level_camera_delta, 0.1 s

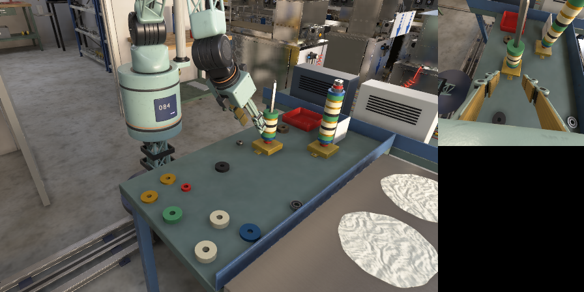R 125 459 915, 41 82 41, 70 0 -71, 69. Camera 609, 1 52 85, 100 -2 0

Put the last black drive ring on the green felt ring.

R462531474499512501500
